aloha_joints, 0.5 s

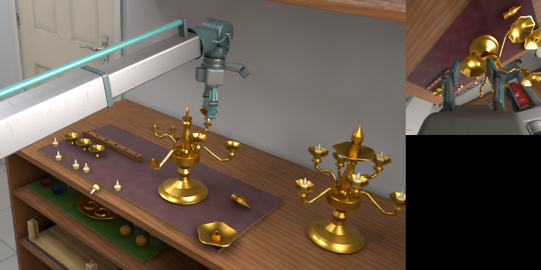R joints 2 101 279 279 0 -103 36, 1041 -32 246, -4 0 -100, -62 -79 3, 51. Torso joints 615. Base. Camera 54 -784 721, 72 56 -41, 64 -77 7
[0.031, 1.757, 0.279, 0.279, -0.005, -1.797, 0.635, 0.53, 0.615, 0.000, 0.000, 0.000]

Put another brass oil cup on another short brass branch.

[0.031, 1.743, 0.277, 0.277, -0.006, -1.782, 0.635, 0.42, 0.615, 0.000, 0.000, 0.000]
